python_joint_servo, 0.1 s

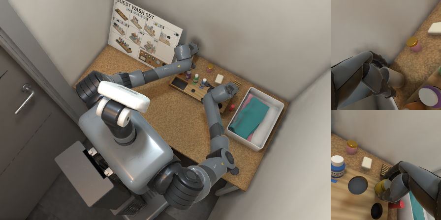R joints 41 13 -63 62 9 -53 68, 637 4 65, -1 0 -100, 100 4 -1, 35, tips 17 20 124, 26 71 125, 6 72 124, -14 66 121. L joints 21 20 -22 68 -3 -54 32, 647 303 68, -3 21 -98, -99 -13 0, 76, tips 16 -1 124, 28 -93 125, 6 -93 125, -17 -93 121. Torso joints 814. Base. Camera -6 -244 1408, 24 27 -93, 76 -66 0
right.servo_j([0.710, 0.231, -1.108, 1.079, 0.160, -0.928, 1.184])
right.gripper.move(0.035)
right.move_thumb(0.017, 0.020, 0.124)
right.move_index(0.026, 0.071, 0.125)
right.move_middle(0.006, 0.072, 0.124)
right.move_ring(-0.014, 0.066, 0.121)
left.servo_j([0.360, 0.351, -0.382, 1.193, -0.056, -0.941, 0.566])
left.gripper.move(0.076)
left.move_thumb(0.016, -0.001, 0.124)
left.move_index(0.028, -0.093, 0.125)
left.move_middle(0.006, -0.093, 0.125)
left.move_ring(-0.017, -0.093, 0.121)
torso.move(0.814)
base.move(0.000, 0.000, 0.000)

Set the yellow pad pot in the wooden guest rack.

right.servo_j([0.707, 0.226, -1.111, 1.062, 0.154, -0.915, 1.189])
right.gripper.move(0.020)
right.move_thumb(0.018, 0.031, 0.122)
right.move_index(0.026, 0.064, 0.124)
right.move_middle(0.006, 0.068, 0.123)
left.move_thumb(0.017, -0.001, 0.124)
left.move_index(0.027, -0.092, 0.125)
left.move_ring(-0.016, -0.093, 0.121)
